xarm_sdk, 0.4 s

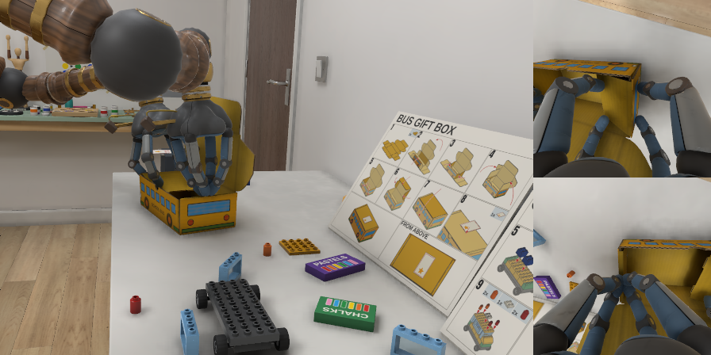R 653 -189 95, 8 -13 -99, 71 70 -4, 0, tips 0 -7 178, 10 1 180, 0 11 180, -9 2 179. L 654 20 67, 12 -33 -94, -68 66 -32, 81, tips 0 50 179, 55 0 179, 0 -51 179, -51 0 179. Base. Camera 191 -1130 371, 53 82 -23, 84 -53 6
right.set_servo_cartesian([653.0, -188.8, 95.1, -177.9, 8.8, 135.0])
right.set_gripper_position(0)
right.move_thumb(0.0, -7.2, 178.0)
right.move_index(9.9, 1.5, 179.6)
right.move_middle(0.5, 11.0, 180.2)
right.move_ring(-9.2, 1.8, 179.5)
left.set_servo_cartesian([653.9, 19.9, 66.8, -161.2, -8.0, -137.2])
left.set_gripper_position(352)
left.move_thumb(0.0, 49.7, 178.9)
left.move_index(55.1, -0.1, 179.4)
left.move_middle(0.3, -50.9, 178.5)
left.move_ring(-50.7, -0.4, 179.0)
base.move(0.0, 0.0, 0.0)

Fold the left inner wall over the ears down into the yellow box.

right.set_servo_cartesian([654.1, -187.7, 78.3, -178.4, 8.4, 135.0])
right.move_thumb(0.0, 14.6, 163.6)
right.move_index(-24.2, 0.3, 154.9)
right.move_middle(0.2, -24.1, 154.7)
right.move_ring(25.5, -0.3, 154.3)
left.set_servo_cartesian([659.9, 24.8, 54.0, -167.8, 1.5, -135.0])
left.set_gripper_position(275)
left.move_thumb(0.0, 41.4, 178.8)
left.move_index(42.4, 0.4, 178.6)
left.move_middle(0.3, -39.5, 178.5)
left.move_ring(-42.9, -0.4, 178.9)
base.move(-0.1, 0.0, 0.0)
